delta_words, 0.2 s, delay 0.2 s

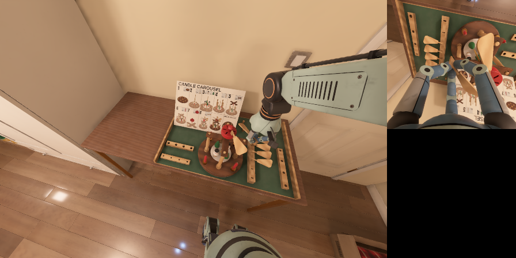R 254 444 277, 12 99 1, -82 9 57, 1, tips 0 -6 146, 11 7 146, -6 4 146. Base. Camera 744, 0 81 59, 100 0 0

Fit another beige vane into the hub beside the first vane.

R left 39 up 43 away 13 tipnear 6 ccw 34 tipright 4 close 1t500508496i488492493m511494493 B500500500
